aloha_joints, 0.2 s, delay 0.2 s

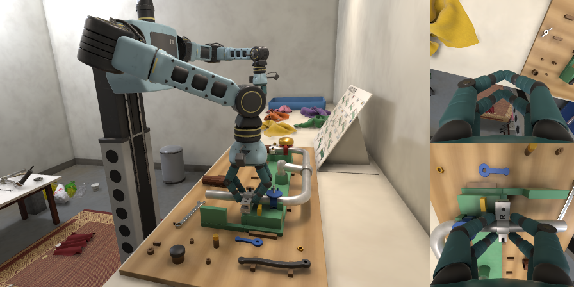R joints 80 61 -104 86 -94 66 26, 483 -363 77, -1 0 -100, -100 -1 1, 24, tips 19 -19 130, 19 21 131, -19 18 131, -19 -16 130. L joints 78 83 -84 115 -94 86 -43, 404 368 204, 0 0 -100, 25 -97 0, 0, tips 19 7 127, 19 -2 125, -19 -4 126, -19 6 127. Torso joints 748. Base. Camera 597 -934 364, -31 92 -26, 95 30 -6
[1.365, 1.446, -1.458, 2.005, -1.633, 1.502, -0.757, 0.00, 0.019, 0.007, 0.127, 0.019, -0.002, 0.125, -0.019, -0.004, 0.126, -0.019, 0.006, 0.127, 1.388, 1.065, -1.822, 1.502, -1.634, 1.160, 0.457, 0.21, 0.019, -0.019, 0.130, 0.019, 0.021, 0.131, -0.019, 0.018, 0.131, -0.019, -0.016, 0.130, 0.748, 0.000, 0.000, 0.000]

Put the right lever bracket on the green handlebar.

[1.365, 1.448, -1.457, 2.008, -1.633, 1.502, -0.756, 0.00, 0.019, 0.009, 0.129, 0.019, -0.005, 0.126, -0.019, -0.006, 0.127, -0.019, 0.008, 0.128, 1.381, 1.183, -1.834, 1.678, -1.795, 1.015, 0.577, 0.23, 0.019, -0.021, 0.131, 0.019, 0.020, 0.131, -0.019, 0.021, 0.131, -0.019, -0.021, 0.131, 0.748, 0.000, 0.000, 0.000]
